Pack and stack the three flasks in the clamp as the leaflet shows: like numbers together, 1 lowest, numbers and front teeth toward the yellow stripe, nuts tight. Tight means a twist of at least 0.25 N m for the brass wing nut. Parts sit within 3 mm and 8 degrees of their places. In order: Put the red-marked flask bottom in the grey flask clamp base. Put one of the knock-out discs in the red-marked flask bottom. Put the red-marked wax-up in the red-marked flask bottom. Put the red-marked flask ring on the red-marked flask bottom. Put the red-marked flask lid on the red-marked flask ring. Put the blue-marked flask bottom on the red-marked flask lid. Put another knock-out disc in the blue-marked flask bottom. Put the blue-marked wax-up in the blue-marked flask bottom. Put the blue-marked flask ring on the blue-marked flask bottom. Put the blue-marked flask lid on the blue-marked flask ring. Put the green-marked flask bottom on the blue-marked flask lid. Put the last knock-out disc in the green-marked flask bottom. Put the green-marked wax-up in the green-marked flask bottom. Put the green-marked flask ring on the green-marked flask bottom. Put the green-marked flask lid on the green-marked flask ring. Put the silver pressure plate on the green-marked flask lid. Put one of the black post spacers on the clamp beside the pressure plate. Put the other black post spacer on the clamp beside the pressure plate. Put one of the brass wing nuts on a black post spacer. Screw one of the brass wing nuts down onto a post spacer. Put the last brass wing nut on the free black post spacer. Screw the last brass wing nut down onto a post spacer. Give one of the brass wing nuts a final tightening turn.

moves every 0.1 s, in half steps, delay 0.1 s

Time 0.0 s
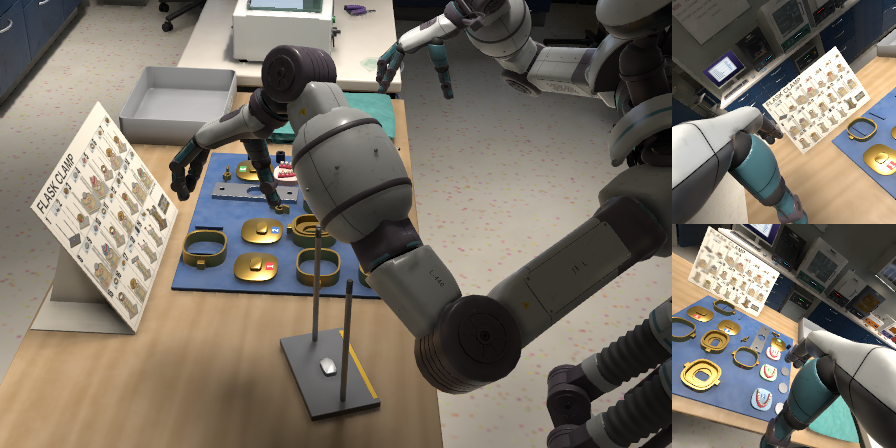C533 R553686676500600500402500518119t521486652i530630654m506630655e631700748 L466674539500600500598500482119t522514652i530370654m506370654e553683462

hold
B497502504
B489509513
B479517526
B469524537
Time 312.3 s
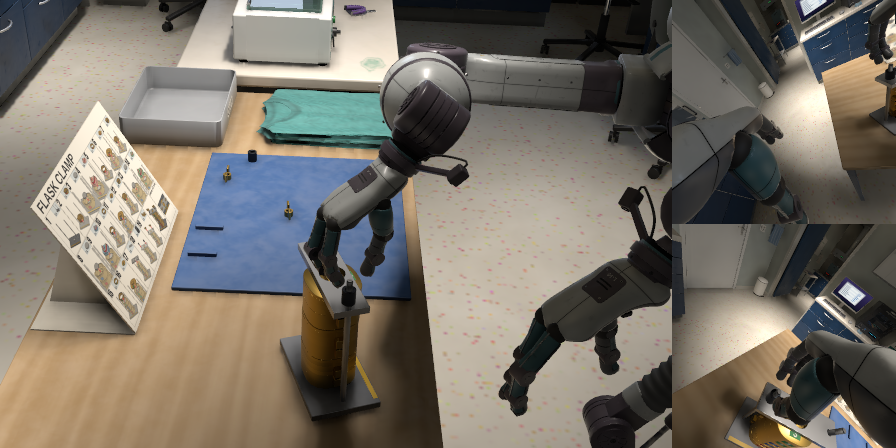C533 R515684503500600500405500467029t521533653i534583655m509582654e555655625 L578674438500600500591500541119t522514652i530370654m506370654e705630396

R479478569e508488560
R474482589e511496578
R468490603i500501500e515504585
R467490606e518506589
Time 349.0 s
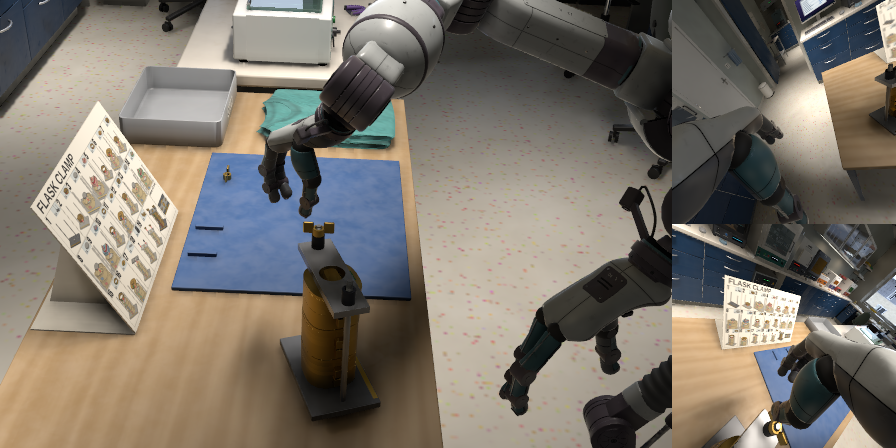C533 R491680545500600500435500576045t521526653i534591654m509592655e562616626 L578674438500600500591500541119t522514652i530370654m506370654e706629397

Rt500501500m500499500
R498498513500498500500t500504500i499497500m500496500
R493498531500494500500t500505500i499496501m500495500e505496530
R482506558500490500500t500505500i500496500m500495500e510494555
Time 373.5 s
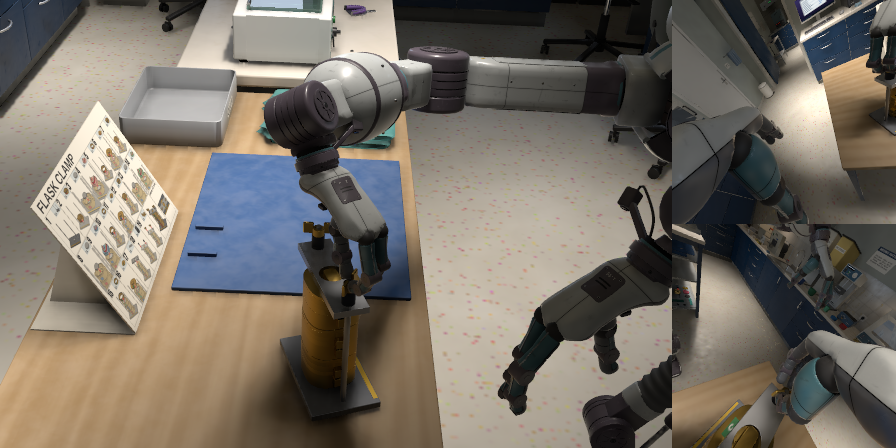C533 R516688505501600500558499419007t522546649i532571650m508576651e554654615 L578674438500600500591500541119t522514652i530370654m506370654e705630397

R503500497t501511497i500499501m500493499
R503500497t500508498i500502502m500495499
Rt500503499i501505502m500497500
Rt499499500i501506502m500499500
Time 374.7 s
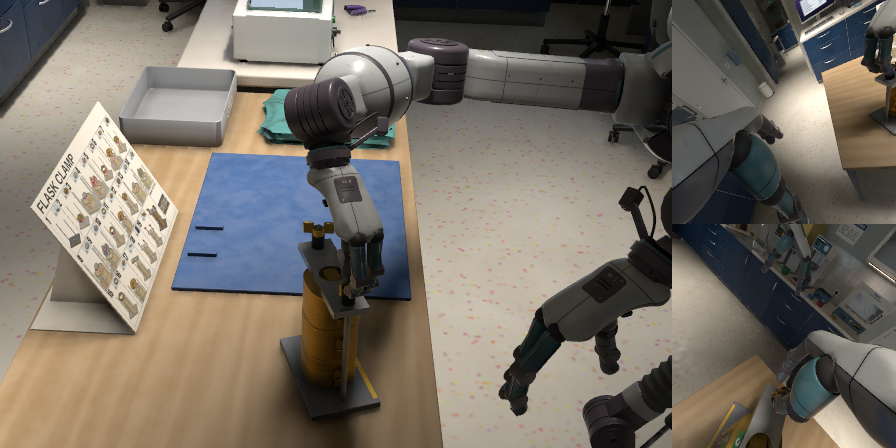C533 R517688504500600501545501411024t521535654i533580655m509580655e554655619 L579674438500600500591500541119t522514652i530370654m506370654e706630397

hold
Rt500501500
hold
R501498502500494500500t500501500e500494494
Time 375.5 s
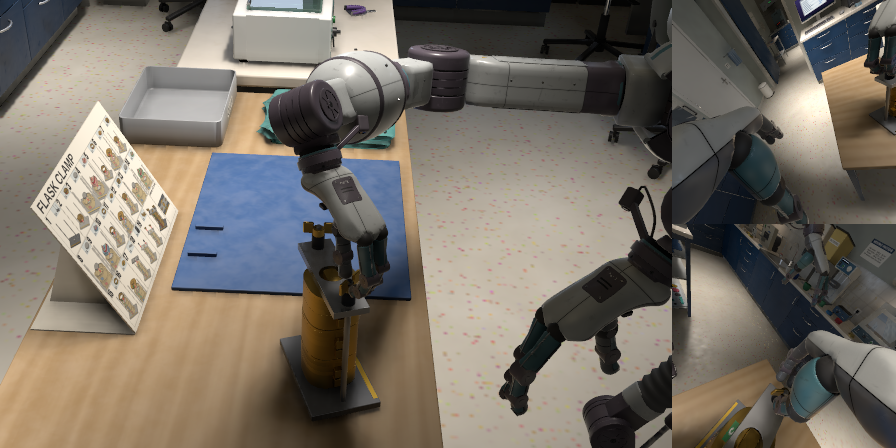C533 R516688504500600501558500419024t521535654i533580655m509581655e554654614 L578674438500600500591500541119t522514652i530370654m506370654e706630397

R500454500500500500500
R502458501500518500500
R502478501500524500500e503484530
R500496500500518500500
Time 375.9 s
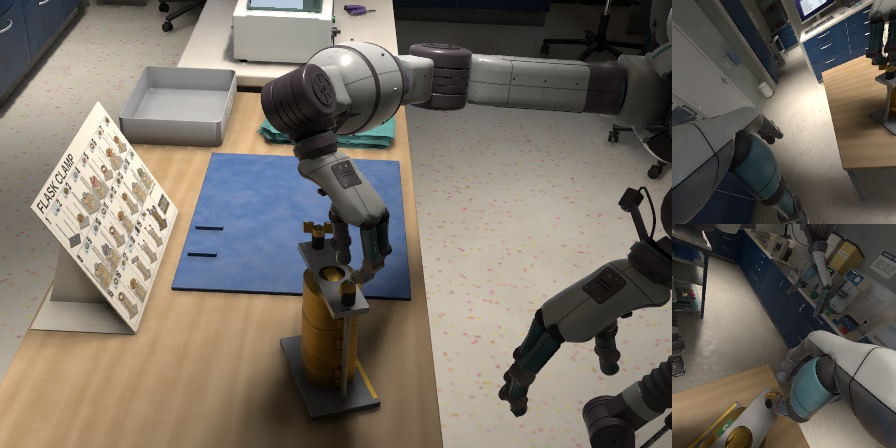C533 R516681504500600500559500419024t521535654i533580655m509581655e554651613 L578674438500600500591500541119t522514652i530370654m506370654e705630397

R498500501
hold
hold
hold
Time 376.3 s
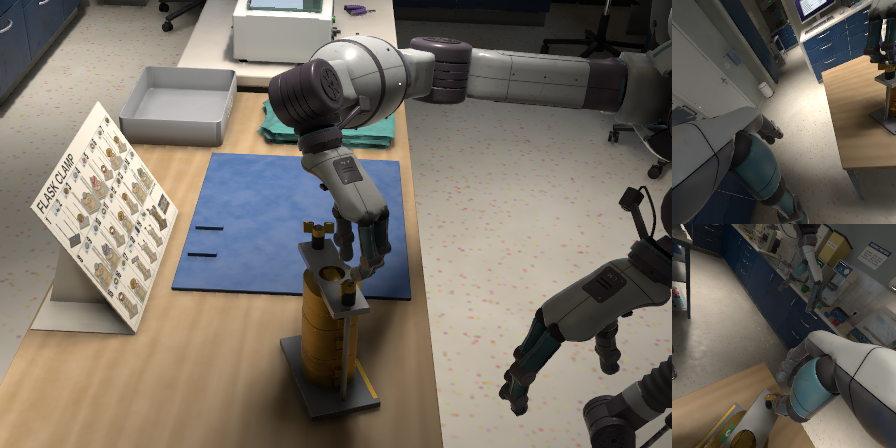C533 R516680504500600500553500415024t521535654i533580655m509581655e555650616 L578674438500600500591500541119t522514652i530370654m506370654e706629397

hold
R500500500498502501500
R500502500498506501500
R500504500500514500500
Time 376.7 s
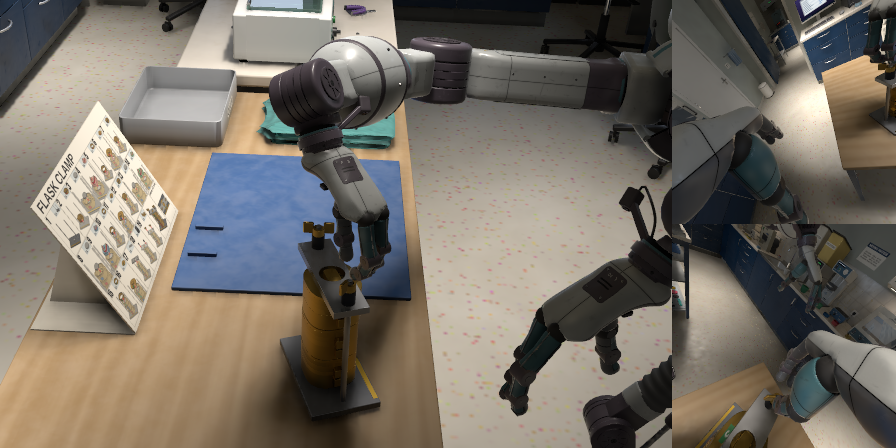C533 R516680504500600500551500414024t521535654i533580655m509581655e555650617 L578674438500600500591500541119t522514652i530370654m506370654e706629397

R502506499500522500500
R502508501500526500500
R502508501500522500500
R501508502498516501500
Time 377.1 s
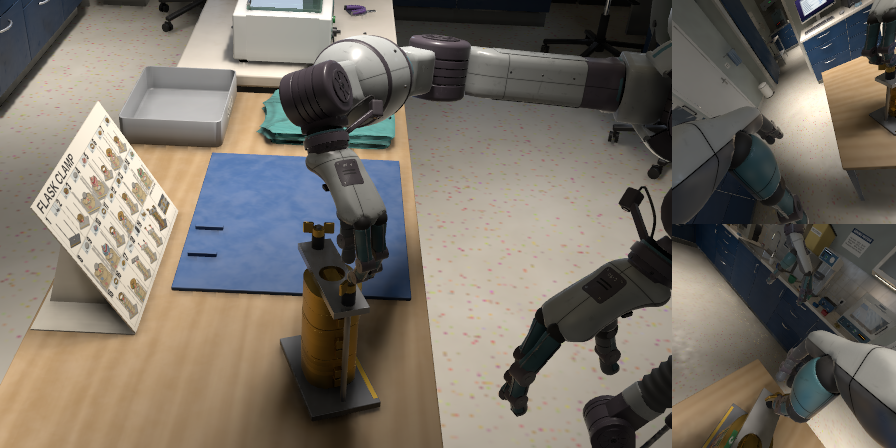C533 R517682504500600500537500407024t521535654i533580655m509581655e555651622 L578674438500600500591500541119t522514652i530370654m506370654e706629397

R500508500498508501500
R500510500
R499510498500500500500
R499512498
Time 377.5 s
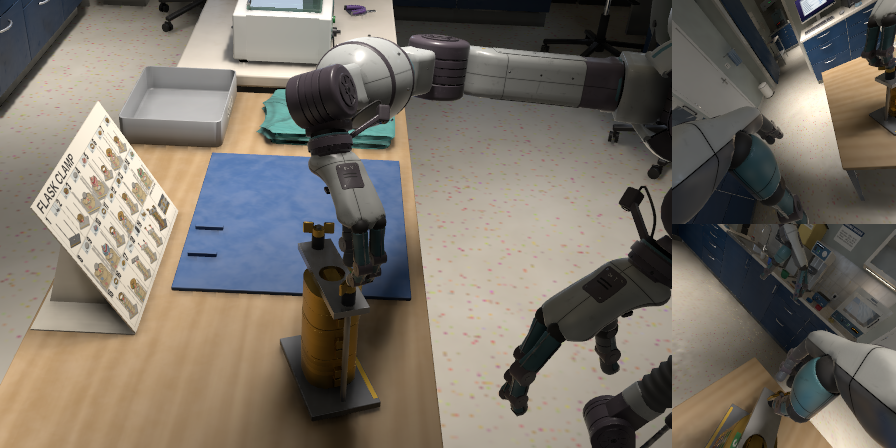C533 R517683504500600500534500406024t521535654i533580655m509581655e555652624 L578674438500600500591500541119t522514652i530370654m506370654e706629397

R500510500e498498501
R500510500
R501510502
R500510500
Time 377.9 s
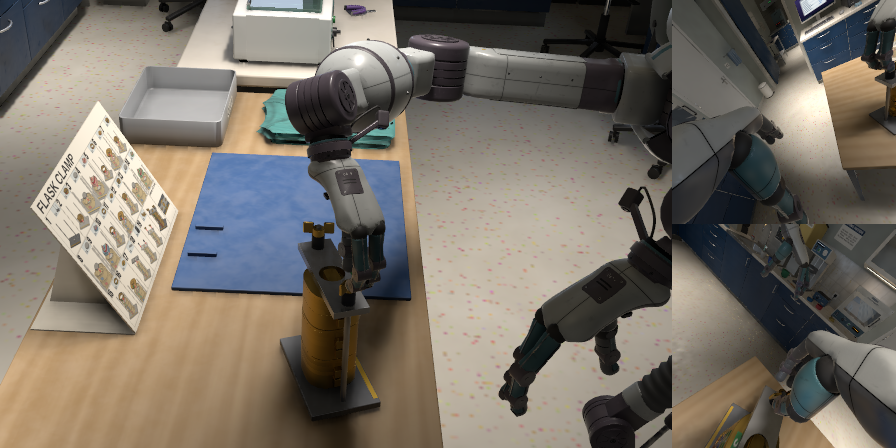C533 R517686504500600500534500406024t521535654i533580655m509581655e555652624 L578674438500600500591500541119t522514652i530370654m506370654e706630397

R498512501
R500512500
hold
hold
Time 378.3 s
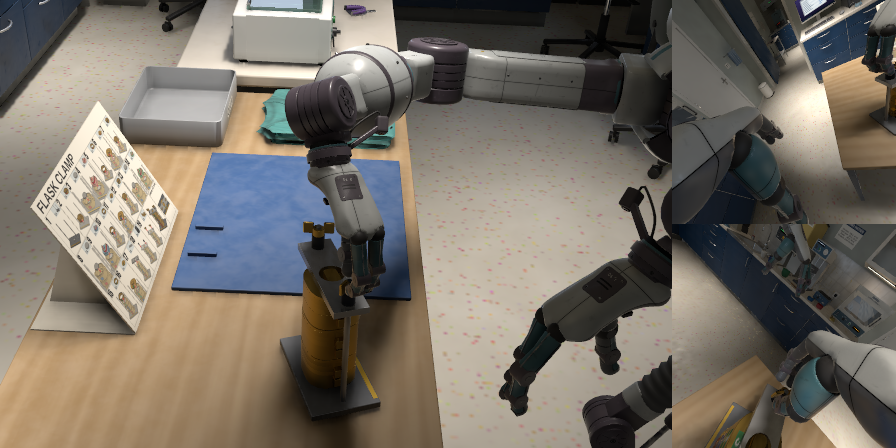C533 R516688504500600500534500406024t521535654i533580655m509581655e555654624 L578674438500600500591500541119t522514652i530370654m506370654e706630397

hold
hold
hold
R499500498500512500500
R499500498500532500500
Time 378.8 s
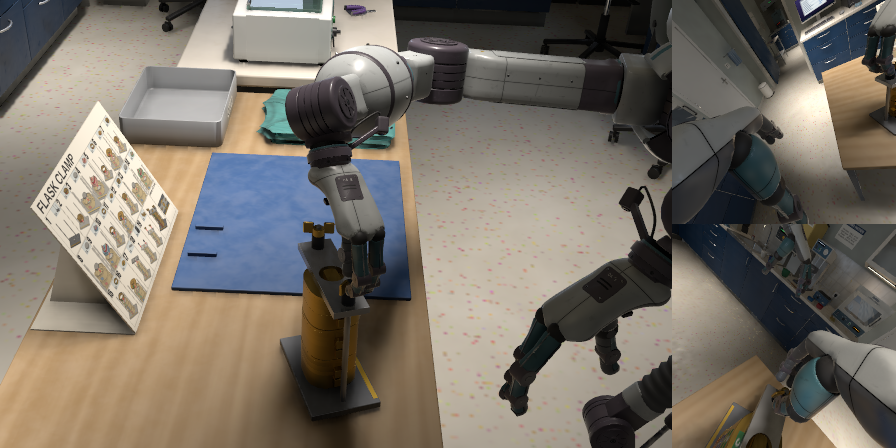C533 R517688504500600500533500406024t521535654i533580655m509581655e555654624 L578674438500600500591500541119t522514652i530370654m506370654e706630397

R499500498500552500500
R501498498500568500500
R499498498500578500500
R499498496498582501500m500498500
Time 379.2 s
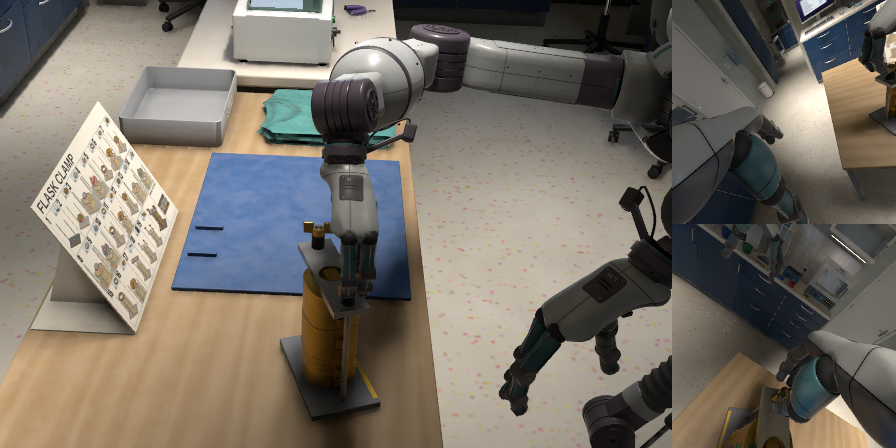C533 R517688503500600501495501400026t520535654i533580655m509583655e556650631 L578674438500600500591500541119t522514652i530370654m506370654e706630397

R497500497498582501500t503502500m500497499
R497500497498582501500m500496499
R497500497500584500500t504502499
R497500497500584500500t504503499m499495498
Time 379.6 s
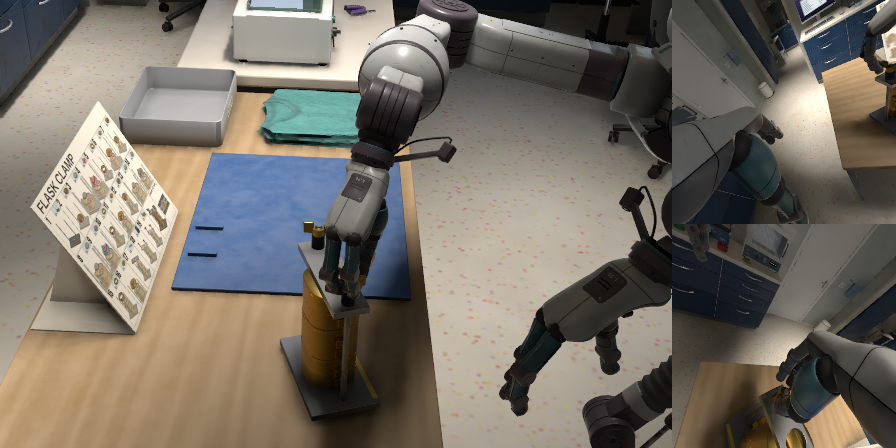C533 R516688503501600500442501419027t519534654i533580655m510583655e558639636 L578674438500600500591500541119t522514652i530370654m506370654e706630397

R495500497500574500500
R496500499501560502500m498494498
R498500501501546502500t505504499
R498500501500536500500m498494498
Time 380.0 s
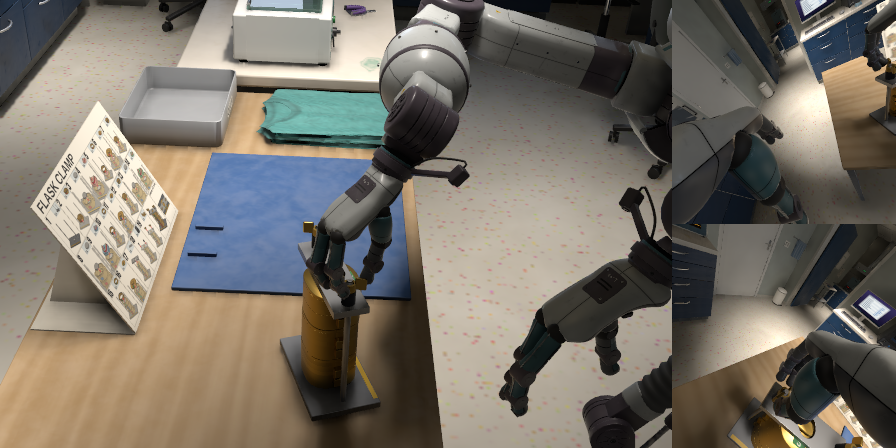C533 R516688502501600499409501458027t520534653i533580655m509582655e558630629 L578674438500600500591500541119t522514652i530370654m506370654e705630397

R498500501500532500500t505505499
R499500502502532499500m499493498
R499498502502532499500m499493498
R500498500500530500500t505506500
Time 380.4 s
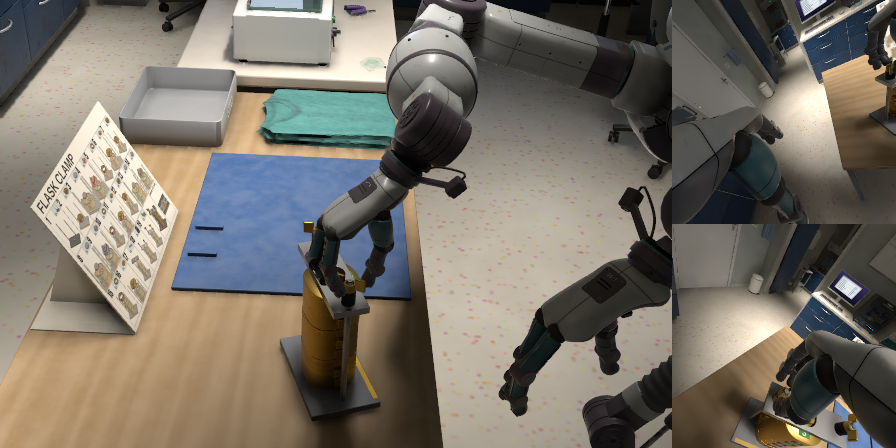C533 R515688502501600498402501478027t521534653i533580655m509582655e558628624 L578674438500600500591500541119t522514652i530370654m506370654e705630397

R500500500500526500500
R501500502502518499500t505507499m499493497
R501500502502514499500m499492497
R501500502500512500500t505507499
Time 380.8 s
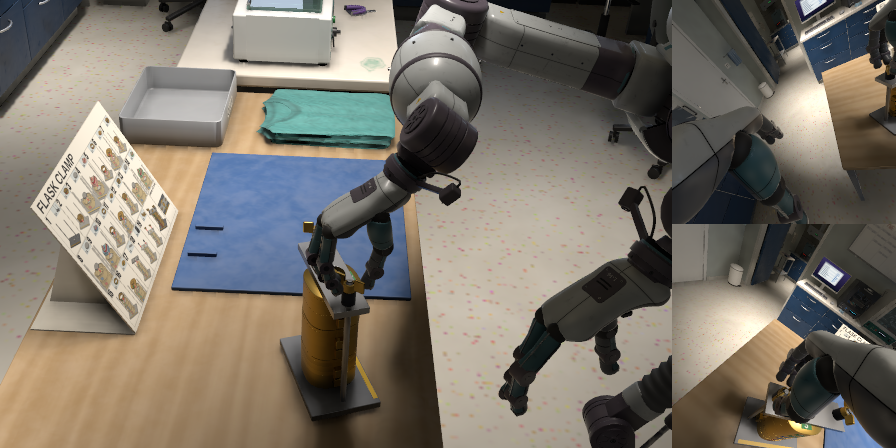C533 R515688502501600498400501490026t521534654i533580655m509582655e558628621 L578674438500600500591500541119t522514652i530370654m506370654e705630397

R500500500500512500500t505507499
R500500500502512499500
R500500500502512499500m500491497
R500500500500512500500
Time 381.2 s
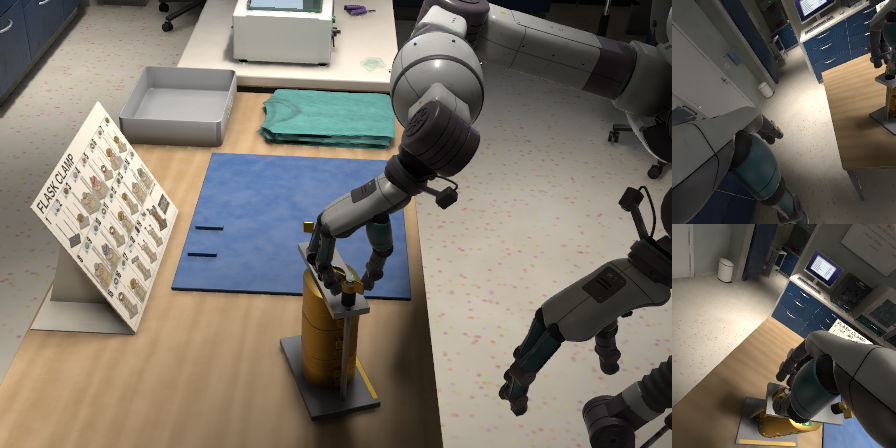C533 R515688502501600498400501498026t521535654i533580655m509582655e558627618 L578674438500600500591500541119t522514652i530370654m506370654e706630397

R501500502500512500500t506508499
R500500500500512500500t506508498
R500500500500512500500m498490496
R500500500500512500500
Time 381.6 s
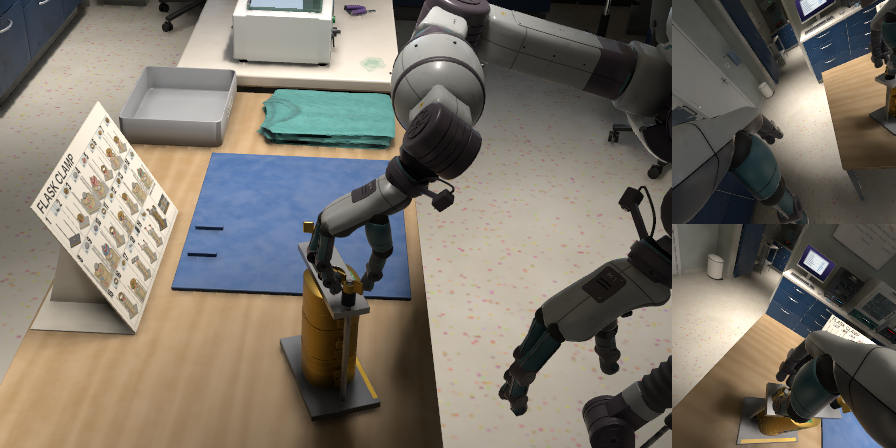C533 R515688502501600498400501505026t521535653i533580655m510582655e558627616 L578674438500600500591500541119t522514652i530370654m506370654e705630397

R500500500500516500500t506509498
R500500500500524500500
R500500500502530499500
R500500500502532499500m499490496
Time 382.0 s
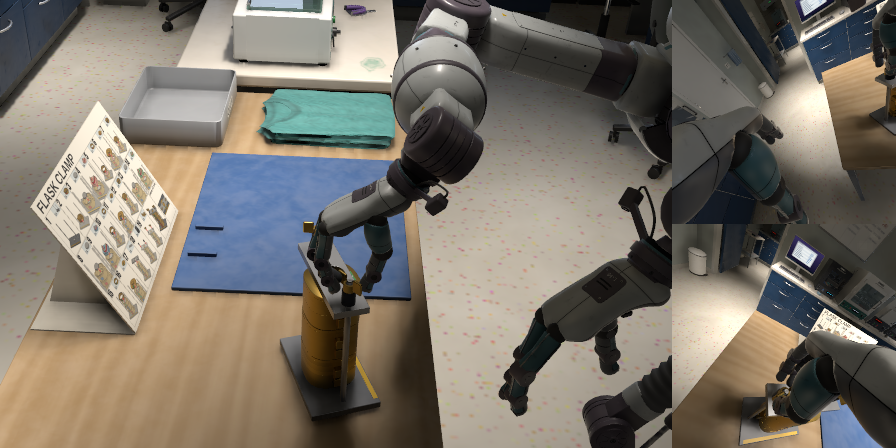C533 R515688502501600497401501516026t521535653i533580655m509581655e558627614 L578674438500600500591500541119t522514652i530370654m506370654e706630397

R501500502500528500500
R501500502500520500500t508510498m498488496
R501500502500494500500t510511498
Rt512511498m498487496
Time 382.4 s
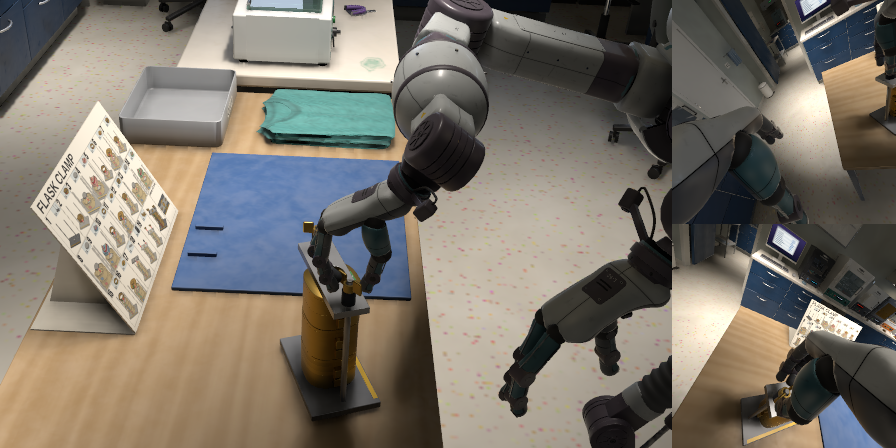C533 R514688501500600498404501526027t517534653i533580655m510583655e558627610 L578674438500600500591500541119t522514652i530370654m506370654e706630397

Rt512512498m498486496
Rt511512498
Rt512513498m498486495
R502500501500500500500
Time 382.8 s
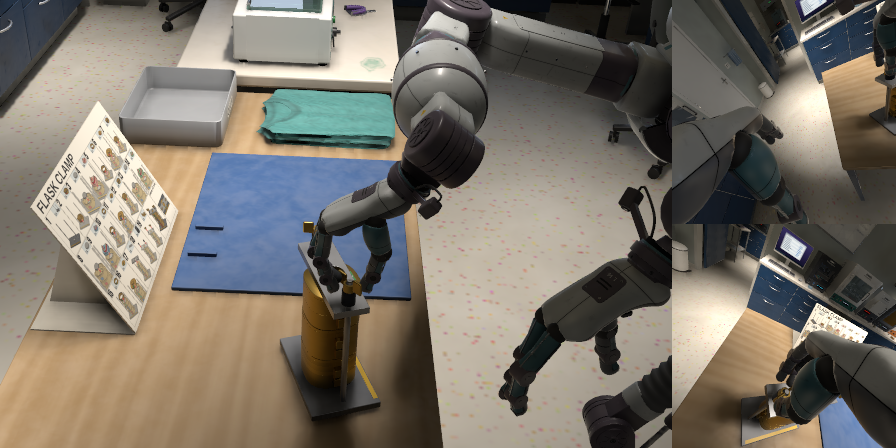C533 R514688502500600498403501523027t519534653i533580655m509582655e558627611 L578674438500600500591500541119t522514652i530370654m506370654e706630397

R502500501500488500500t513513497
R502492501500478500500t513513497
R502474501499470498500t512513497m498486494e502490529
R497456511500464500500t510513497e506482546
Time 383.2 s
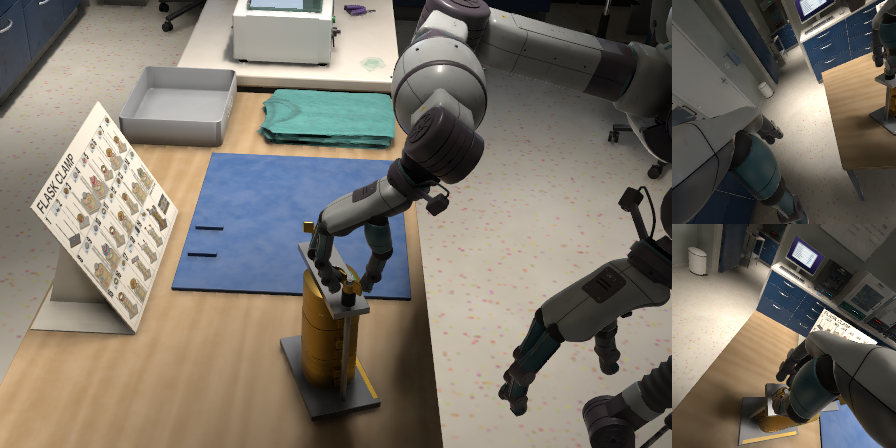C533 R515687502501600498400501507025t524535654i533580655m509580655e558628616 L578674438500600500591500541119t522514652i530370654m506370654e706630397

R491444538500456500500e508482577
R483454570500448500500t503508498
R476474593500440500500t493493502m501506503
R471490598500434500500t491490503m502511505e517534633
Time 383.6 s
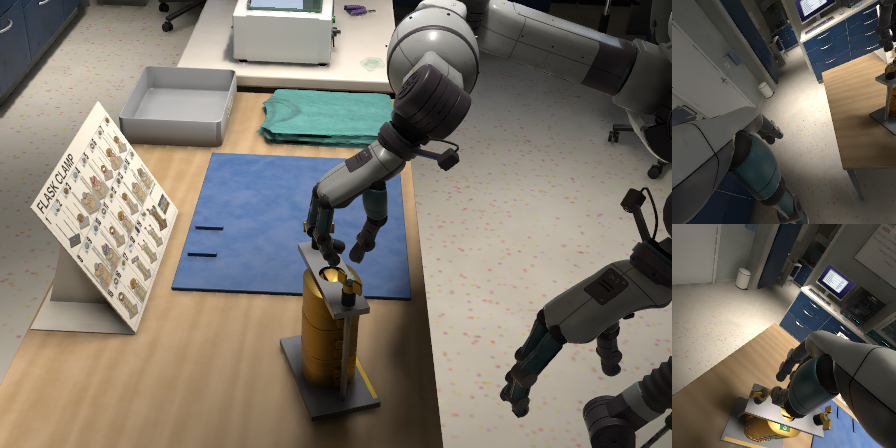C533 R513678510501600500403501477007t531547651i533580655m507568649e559626628 L579674437500600500591500541119t522514652i530370654m506370654e706630397

R469502599500430500500t492490502
R472508596500432500500m501506502
R475512591500434500500
R478514580499444498500e520548573
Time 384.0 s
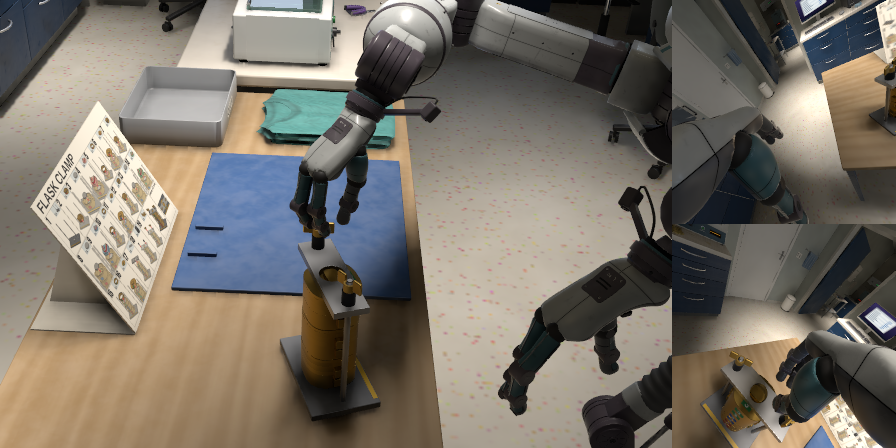C533 R506679532500600501428501430023t522536653i533580655m509580654e564637658 L578674438500600500591500541119t522514652i530370654m506370654e706630397

R484512557498460499500
R491508532498478499500
R497508511500490500500
hold
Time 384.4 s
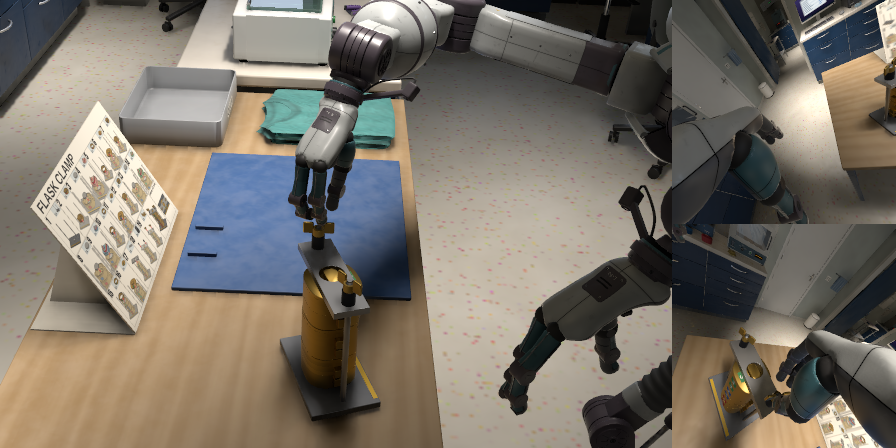C533 R504681540500600500443500418024t522536653i533580655m509580654e566642664 L578674438500600500591500541119t522514652i530370654m506370654e706630397

hold
hold
hold
hold
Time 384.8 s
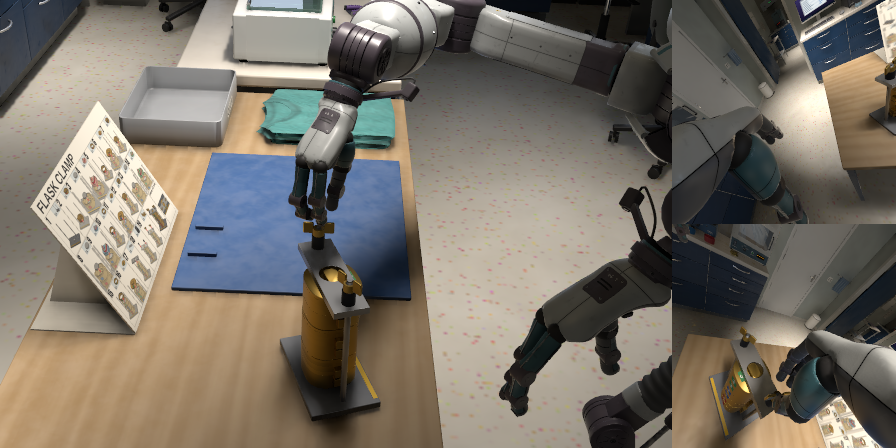C533 R504681540500600500444500417024t522536653i533580655m509580654e566642664 L578674438500600500591500541119t522514652i530370654m506370654e706630397

R499502498499502498500
R501506496499504498500
R501510496500506500500
R501512498
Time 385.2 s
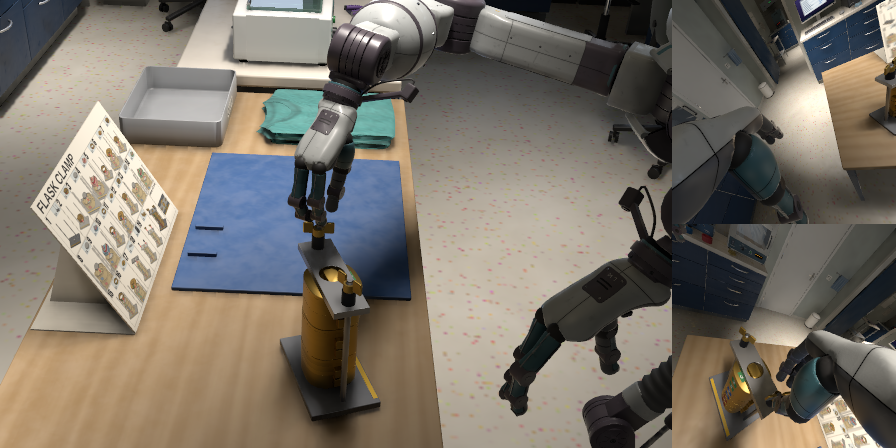C533 R504682539500600500442500419024t522536653i533580655m509580654e565642664 L578674438500600500591500541119t522514652i530370654m506370654e706630397

R500510500500504500500
R500512500
R500512500
R500512500
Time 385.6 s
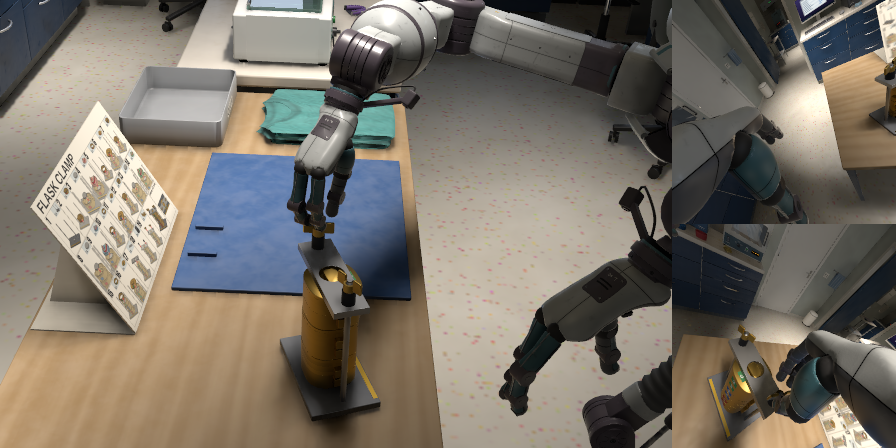C533 R504684539500600500440500420024t522536653i533580655m509580654e565643664 L578674438500600500591500541119t522514652i530370654m506370654e706630397

R500510500
R500512500
R500512500
R500512500
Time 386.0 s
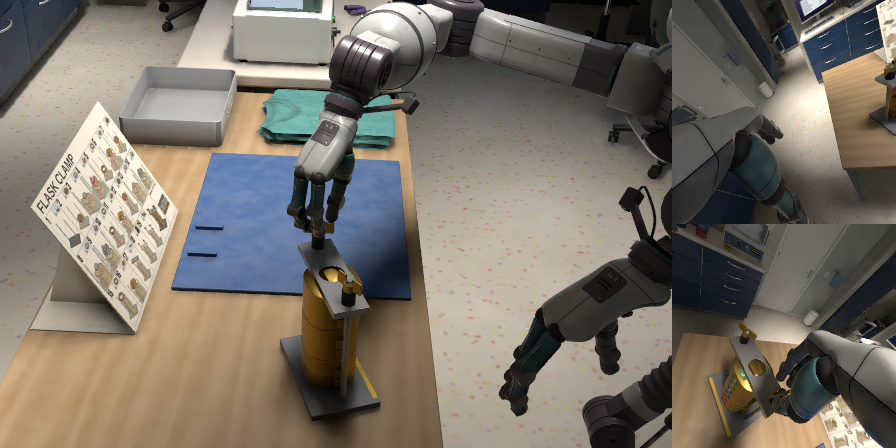C533 R504686539500600500440500420024t522536653i533580655m509580654e565644664 L578674438500600500591500541119t522514652i530370654m506370654e706630397

R500510500
R500510500
R500506500
hold
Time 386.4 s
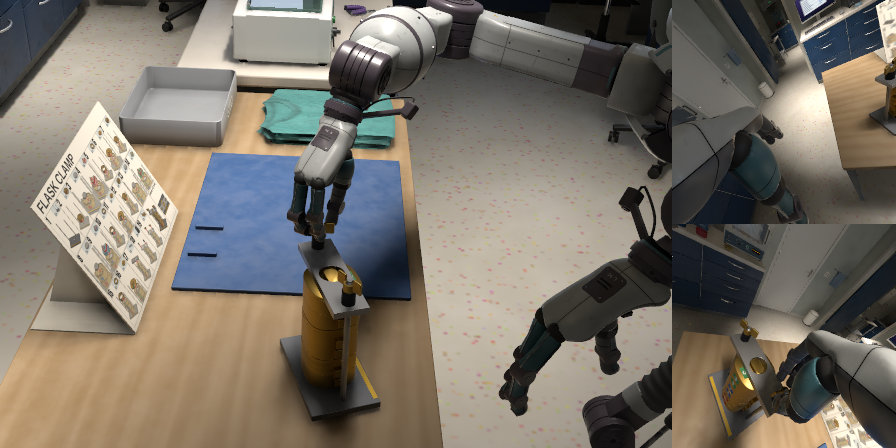C533 R504688539500600500440500420024t522536653i533580655m509580654e565646664 L578674438500600500591500541119t522514652i530370654m506370654e706630397

hold
R500500500500508500500
R499500498502526499500
R499500498502546499500
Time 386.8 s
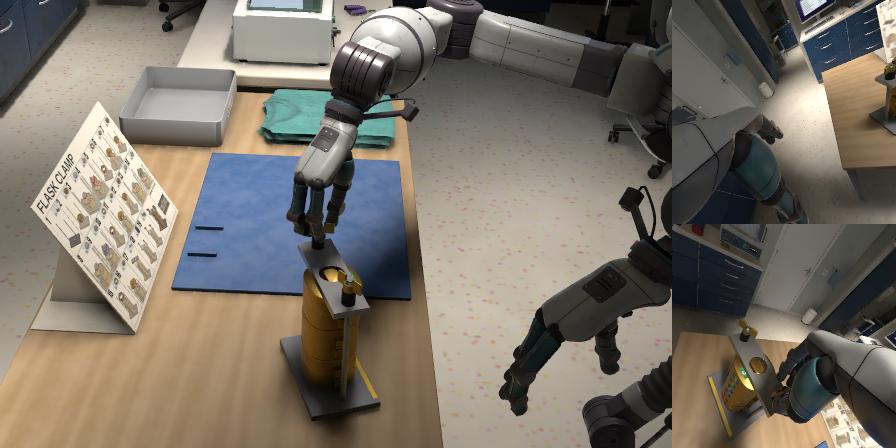C533 R504688539501600500434501425024t522536653i533580655m509581655e565645664 L578674438500600500591500541119t522514652i530370654m506370654e706630397

R499500496500564500500
R497500497500574500500
R496500499502578499500
R494502500502578499500m499496499
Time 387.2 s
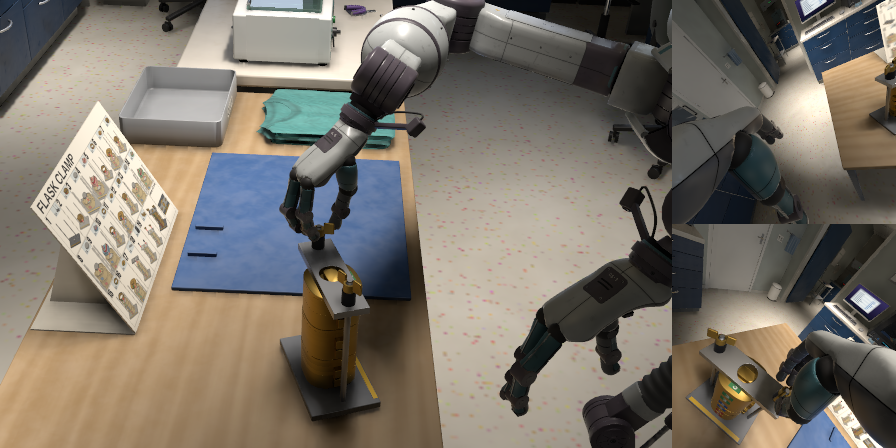C533 R504688539502600499407501464027t518534653i533580655m510583655e564639659 L578674438500600500591500541119t522514652i530370654m506370654e706630397

R496502501500580500500t504502500
R497502503500580500500t505503500m498495499
R497502503500580500500t506503500
R497502503502580499500t506504500m498494498
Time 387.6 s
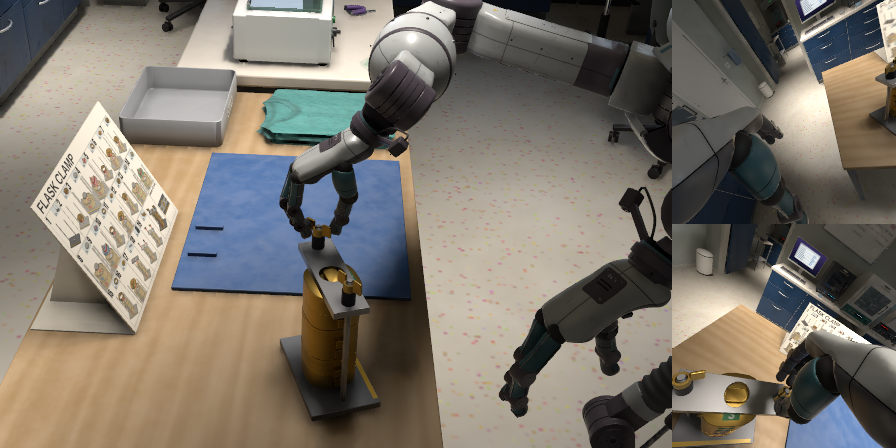C533 R503688538501600497402501518027t519534654i533580655m510583655e560636647 L578674437500600500591500541119t522514652i530370654m506370654e705630397

R499502504502566499500m498494498
R501502504502542499500t506505499m498494498
R501502502499526498500t507505499m498493498
R501502502499520498500
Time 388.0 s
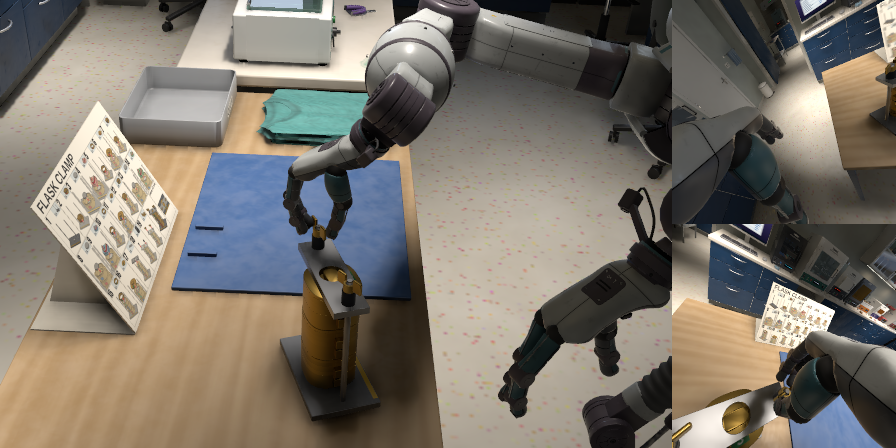C533 R502688538500600497413501549027t519534654i533580655m509582655e558636638 L578674437500600500591500541119t522514652i530370654m506370654e705630397

R502502501499518498500t508506499m499493497
R502502501500516500500m499493497
R502502499499520498500t506506499
R500500500501526498500t505506499
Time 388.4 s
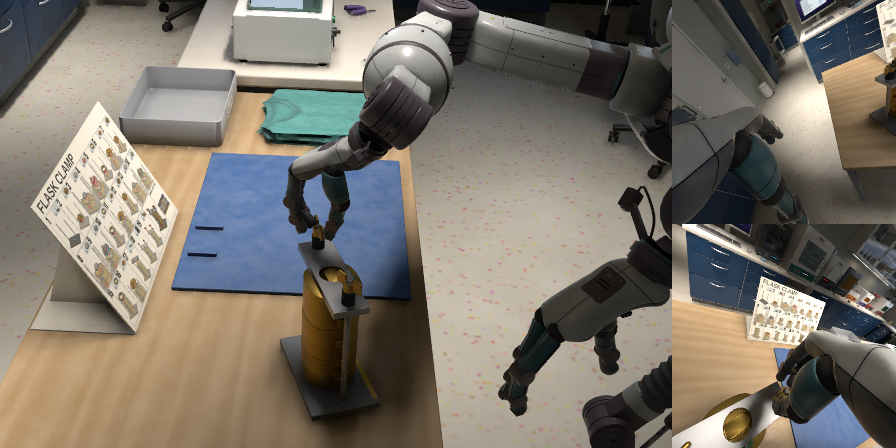C533 R502688539499600496418501558026t522534653i533580655m509581654e558637635 L578674438500600500591500541119t522514652i530370654m506370654e705630397

R500500500501530498500t504506499
R502500499502530499500
R502500499500530500500t505507499m500493498
R502500499500532500500
